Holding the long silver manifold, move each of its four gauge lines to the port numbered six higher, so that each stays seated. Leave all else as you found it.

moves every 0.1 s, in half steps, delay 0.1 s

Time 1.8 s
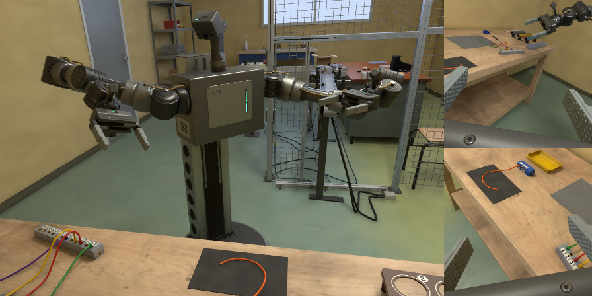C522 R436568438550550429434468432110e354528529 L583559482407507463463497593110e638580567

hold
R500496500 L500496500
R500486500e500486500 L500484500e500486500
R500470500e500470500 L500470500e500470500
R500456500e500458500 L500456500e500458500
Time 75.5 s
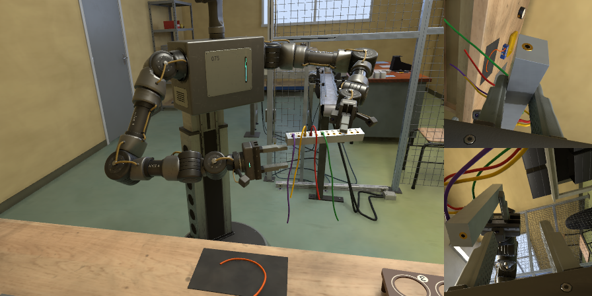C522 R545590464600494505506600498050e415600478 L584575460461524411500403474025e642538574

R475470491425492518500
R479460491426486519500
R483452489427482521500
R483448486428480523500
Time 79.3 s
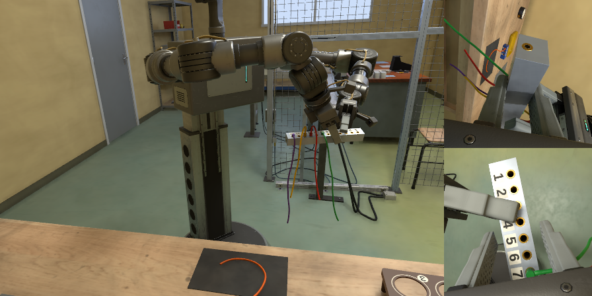C522 R580576462547585524504525403050e485518450 L584575460461524411500403474025e642538574

hold
R500500500500500500460
R500500500500500500460
R499498503500500500460
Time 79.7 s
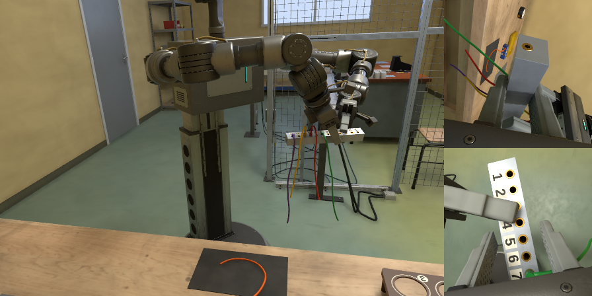C522 R580576461547585524504525403046e485518450 L584575460461524411500403474025e642538574

R499498503500500500460
R498498501500500500469
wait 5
L498498501498500501525
hold
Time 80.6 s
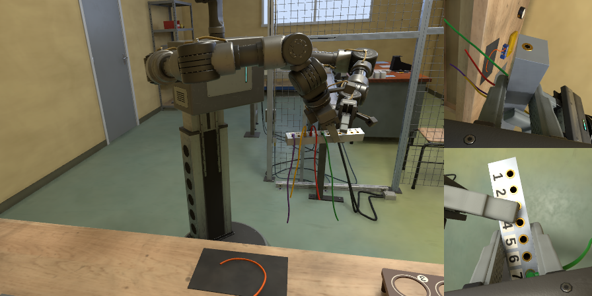C522 R579576461547585524504525403030e485518450 L584575460461524411500403474025e642538574

hold
hold
L501500502
hold
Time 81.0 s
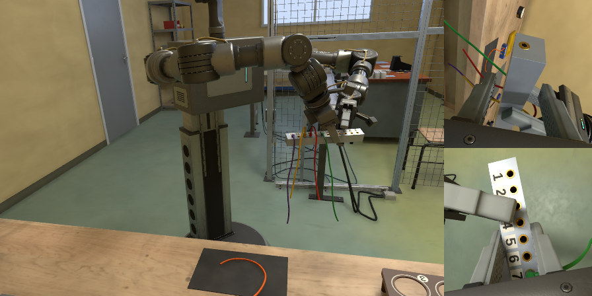C522 R579576461547585524504525403030e485518450 L584575460461523411501403475050e642539574

R495496496 L502498508
R485494490 L505496518
R470494478498500501500 L515490533
R451492463494502501500 L528486551
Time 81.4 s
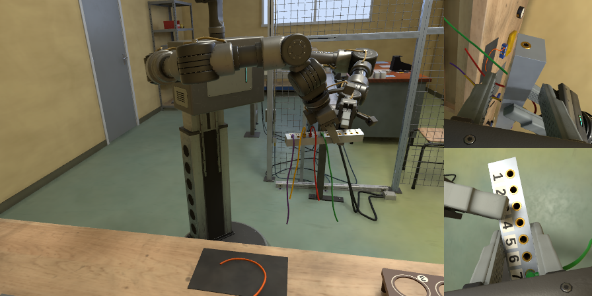C522 R578576460547585524504525403030e484518450 L585575462461523411501403475050e643539575

R430492447489506501500 L540484565e518484572
R417492438483508502500 L549488569e518482584
R407490432477508503500 L554490566e514484585
R403490430475510504500 L559492563e510484581
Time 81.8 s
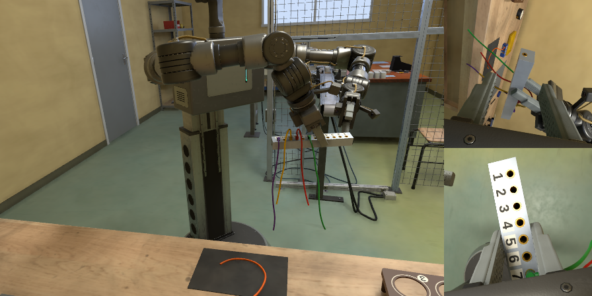C522 R565575450547587516501517402030e471516445 L593572474461523411501403475050e647536590

R402492428473510505500 L552492554e505488568
R403492430473510505500 L536494537e502494551
R405490429475510504500 L520496521
R402492428475510504500
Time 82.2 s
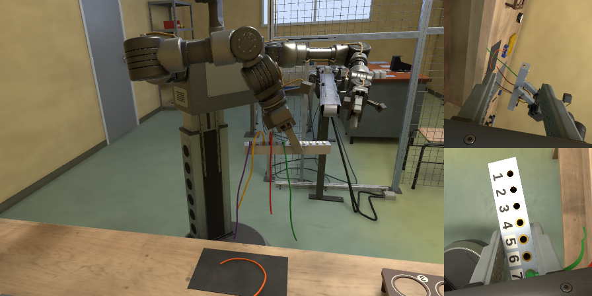C522 R542574433545589493493496400030e448513441 L604571486461523411501403475050e648533606

R402492428473510505500
R403492430472510504500
R402492432475510504500
R401492438477510503500 L501500502
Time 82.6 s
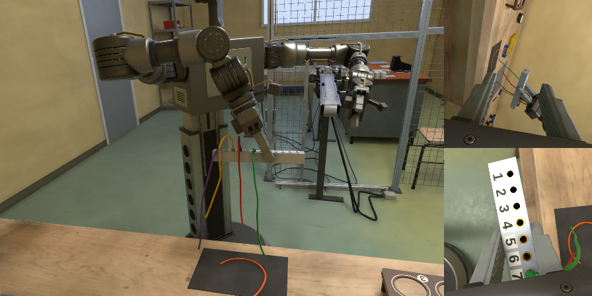C522 R522573418542587473486476404030e431513442 L605571486461523411501403475050e648533606

R397496449483510502500e415504516
R392502465492510502500e411508521
R389506480500510500500e403516527
R387510488504508498500e404518533
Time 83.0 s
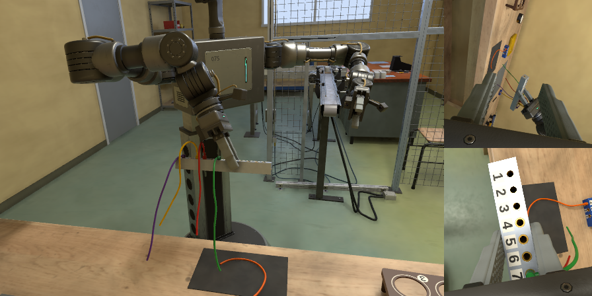C522 R503573408538584462480467408030e417514445 L605571486461523411501403475050e648533606

R386512491505508497500e404518541
R387510493508508498500
R387512493508508498500
R387510493506508499500
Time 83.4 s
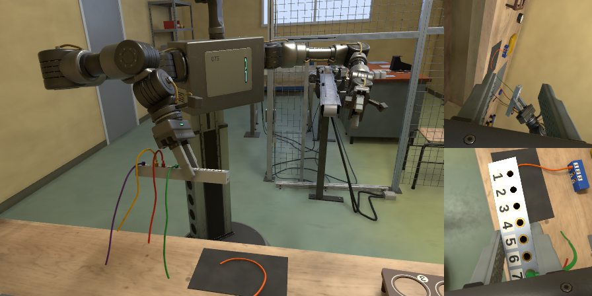C522 R475576406538585463473472408030e391520456 L605571486461523411501403475050e648533606

R386512491506508499500
R387512493507508496500
R387512493507510496500
R384510492506510499500
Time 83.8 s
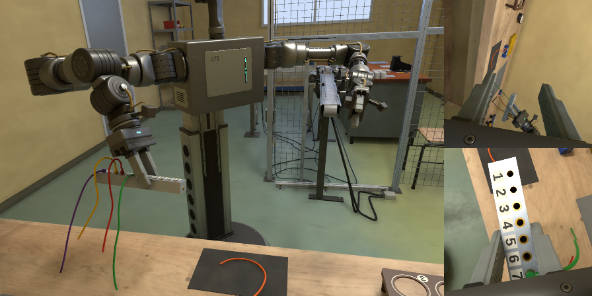C522 R451579404538586465467477408030e377525467 L605571486461523411501403475050e648533606

R387510493506508499500
R387512493506508499500
R389514492506508499500
R392516494506508499500
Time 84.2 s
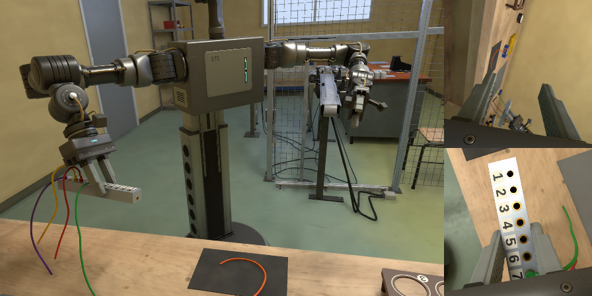C522 R427582402537587467462482409030e368528477 L605571486461523411501403475050e648533606

R409530499508508498500
R432550505510506497500
R453570510510502497500
R471586513510502497500
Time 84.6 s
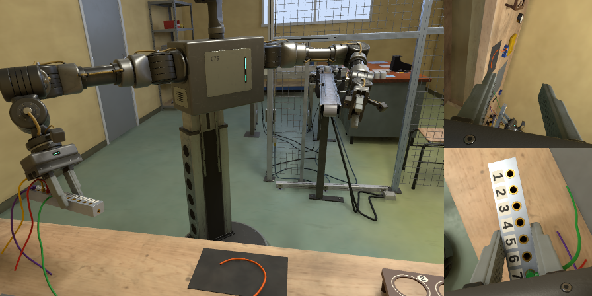C522 R410591402539588471457489410030e365530481 L605571486461523411501403475050e648533606

R480594518512502496500
R484590520512500496500
R487578518509500495500
R491562514505500497500
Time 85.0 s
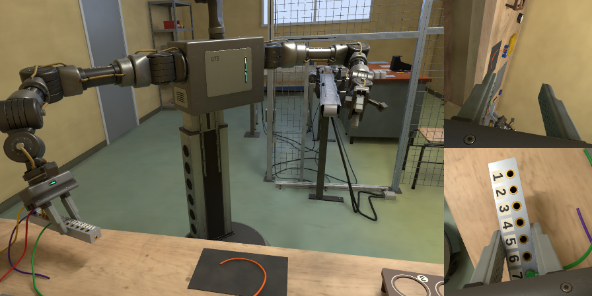C522 R405610405542588478457498410030e366531480 L605571486461523411501403475050e648533606

R496542509
R500522504
R502510504
hold
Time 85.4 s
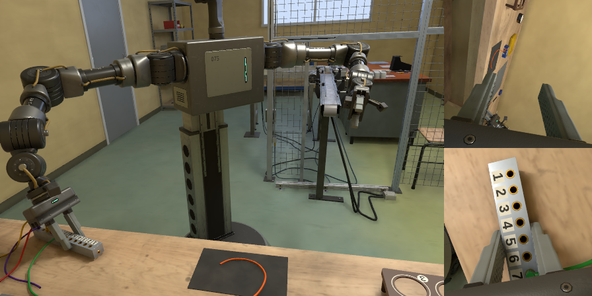C522 R404619406543588479457500410030e367532479 L605571486461523411501403475050e648533606

hold
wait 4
R503496501 L503500501
hold
hold
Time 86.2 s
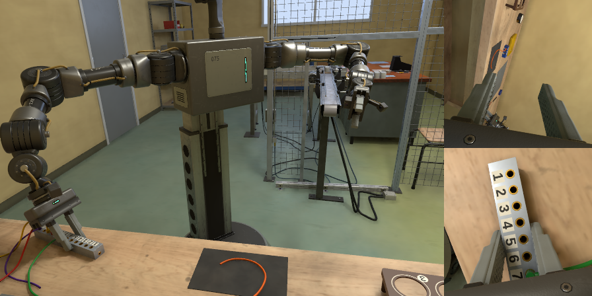C522 R405619406542588479457500410030e367532478 L605571486461523411501403475050e648533606

hold
R500498500500500500520
hold
hold
hold
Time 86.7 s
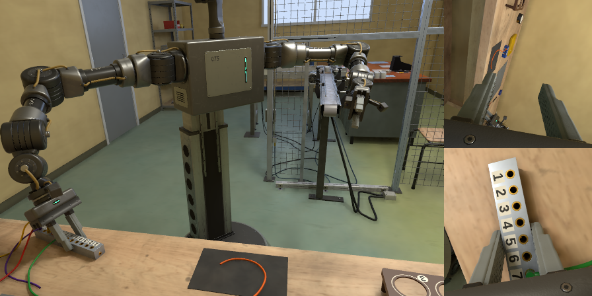C522 R405619406542588479457500410045e367532478 L605571486461523411501403475050e648533606

hold
hold
R499498503
R499488503
R497474504
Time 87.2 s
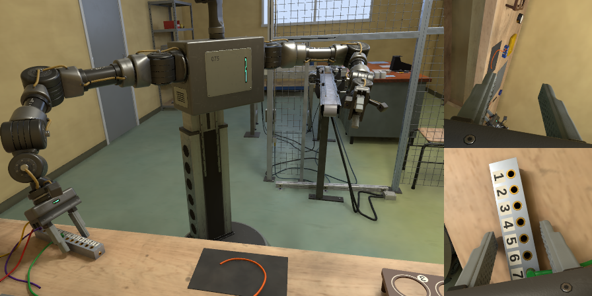C522 R405618407542588479457500410050e367532479 L605571486461523411501403475050e648533606

R497454506498500501500
R499436512495500503500
R511426524486500508500
R517424536477500512500
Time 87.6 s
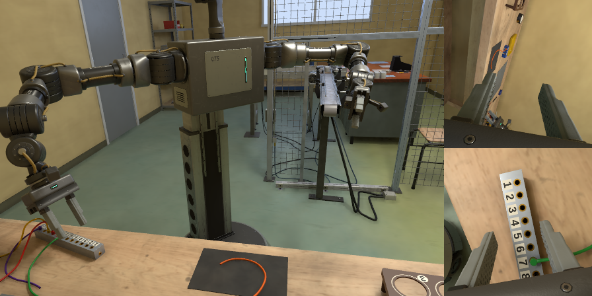C522 R405606409540588475457494410050e362530486 L605571486461523411501403475050e648533606

R523426542473500512500
R526434543473500512500
R523450533476500511500e479508545
R514468522484500509500
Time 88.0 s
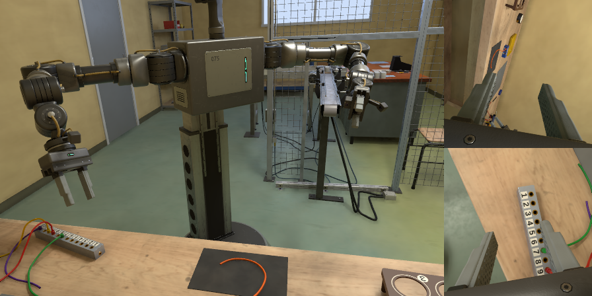C522 R410592418532585458458472414050e355530499 L605571486461523411501403475050e648533606

R507484510
hold
hold
hold
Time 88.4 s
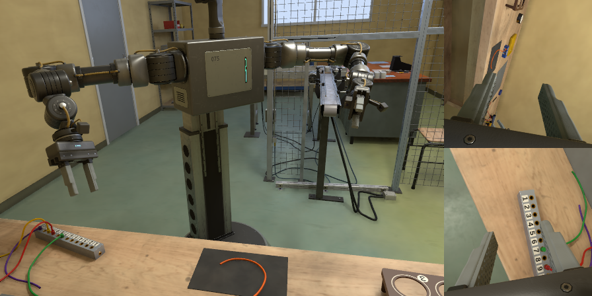C522 R411590419530584455458469415050e355531500 L605571486461523411501403475050e648533606

hold
hold
hold
hold
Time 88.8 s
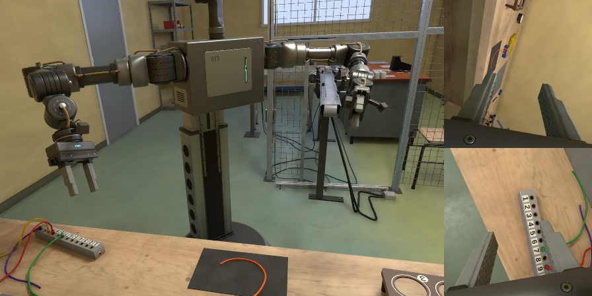C522 R411590419530584455459469414050e355531500 L605571486461523411501403475050e648533606

hold
hold
hold
hold
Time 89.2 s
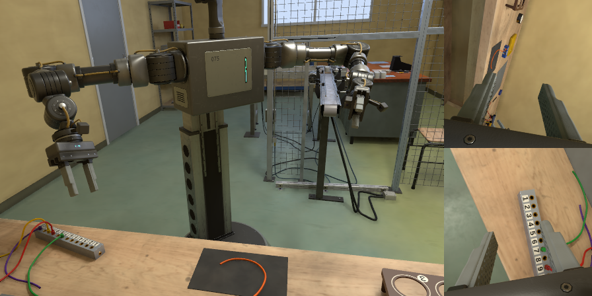C522 R411590419530584455459469414050e355531500 L605571486461523411501403475050e648533606

done
